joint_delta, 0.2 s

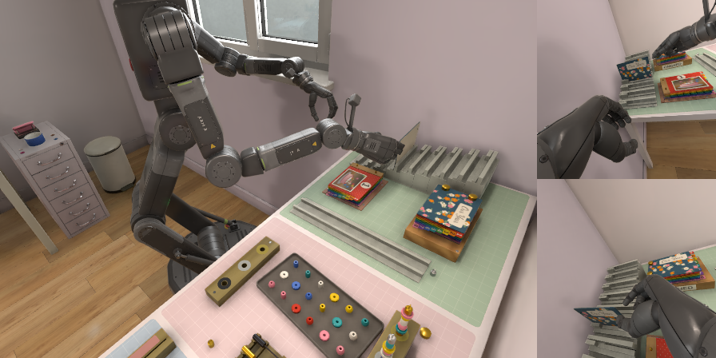R joints 6 14 7 95 2 -36 87, 570 -351 150, 79 41 -45, 44 -90 -4, 10, tips 16 29 124, 15 64 125, 6 43 74, -10 40 66, -22 39 60. L joints 41 21 -58 86 52 -44 16, 491 -40 116, -7 -37 -93, -80 58 -18, 31, tips 15 -24 124, 21 -70 125, 4 -69 125, -12 -70 122, -28 -72 109. Torso joints 394. Base. Camera 1 -998 644, 21 77 -60, 95 -31 -7

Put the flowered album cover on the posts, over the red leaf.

R506491502496484499525499t500499500i500500500m500500500r500500500l500500500 Li500500500m500500500l500500500 B500500500
